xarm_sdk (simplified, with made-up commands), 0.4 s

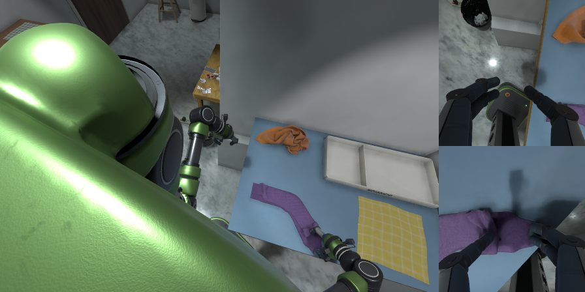R 386 -242 23, 8 16 -98, -46 -87 -17, 58, tips 0 -38 145, 12 37 146, -12 37 146. L 418 334 152, 17 0 -98, 48 -87 8, 40, tips 0 29 146, 12 -28 146, -12 -28 146. Base. Head 44 62. Camera 78 45 943, 34 33 -88, 70 -72 0
right.set_servo_cartesian([386.3, -242.1, 23.2, -170.0, 0.2, -27.7])
right.set_gripper_position(392)
right.move_thumb(0.0, -38.2, 145.2)
right.move_index(11.5, 37.2, 146.2)
right.move_middle(-11.5, 36.9, 146.4)
left.set_servo_cartesian([418.4, 333.9, 152.1, 175.1, -8.8, 29.4])
left.set_gripper_position(267)
left.move_thumb(0.0, 29.1, 145.8)
left.move_index(11.5, -27.7, 146.4)
left.move_middle(-11.5, -27.7, 146.3)
base.move(0.0, 0.0, 0.0)
head.move(44.0, 61.7)

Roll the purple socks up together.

right.set_servo_cartesian([388.1, -236.1, 19.7, -170.0, 0.3, -27.7])
right.set_gripper_position(305)
right.move_thumb(0.0, -30.8, 145.2)
right.move_index(11.5, 31.6, 146.0)
right.move_middle(-11.5, 29.7, 146.5)
left.set_servo_cartesian([418.2, 334.0, 152.1, 175.2, -8.8, 29.4])
left.set_gripper_position(265)
left.move_thumb(0.0, 28.6, 145.8)
left.move_index(11.5, -27.3, 146.9)
left.move_middle(-11.5, -27.3, 146.8)
base.move(0.0, -0.2, 0.0)
